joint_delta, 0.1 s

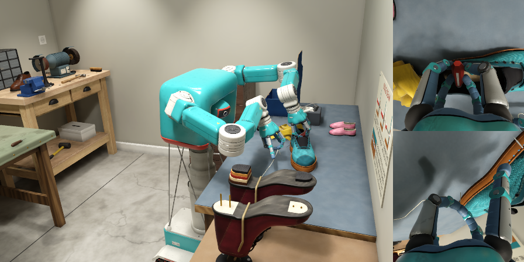R joints 74 41 -62 126 56 -100 88, 433 -108 58, 44 2 -90, 89 7 44, 0, tips 0 -5 110, 84 0 118, 0 5 110, -87 0 116. L joints 100 26 -81 89 -104 92 50, 511 39 84, 34 20 -92, 81 -57 18, 22, tips 0 16 122, 18 0 124, 0 -19 122, -19 0 121. Torso joints 320. Base. Camera 760 -1400 668, -45 81 -36, 88 46 -6

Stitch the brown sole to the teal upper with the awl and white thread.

R522431421523351455605501t500503498i503500498m500496497r498500499 L499499499501498498502485t500494497i496500498m500531479r530500481 T501 B500500500
